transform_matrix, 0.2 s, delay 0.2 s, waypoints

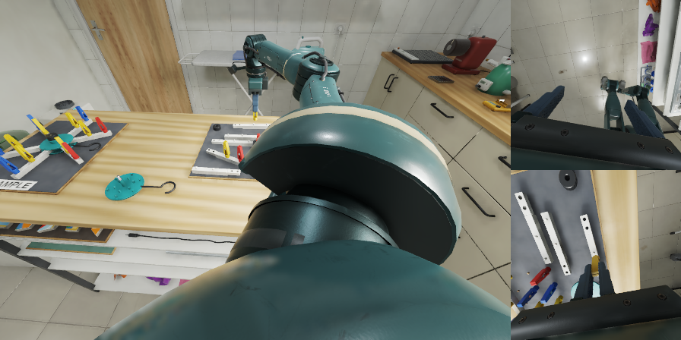R 369 -718 101, 1 -1 -100, 39 -92 1, 11. L 292 319 165, 0 0 -100, 0 -100 0, 110. Base. Head -65 45. Camera 64 -74 460, 30 -64 -70, -90 -43 0
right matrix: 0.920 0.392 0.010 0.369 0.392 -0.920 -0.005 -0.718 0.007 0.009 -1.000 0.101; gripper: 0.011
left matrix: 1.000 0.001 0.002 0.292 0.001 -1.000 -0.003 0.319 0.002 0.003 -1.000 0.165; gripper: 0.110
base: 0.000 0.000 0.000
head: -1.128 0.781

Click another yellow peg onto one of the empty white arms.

right matrix: 0.920 0.392 0.010 0.374 0.392 -0.920 -0.005 -0.713 0.007 0.009 -1.000 0.090; gripper: 0.000
left matrix: 1.000 0.001 0.001 0.293 0.001 -1.000 0.000 0.319 0.001 0.000 -1.000 0.165
base: 0.000 0.000 0.001
head: -1.125 0.781
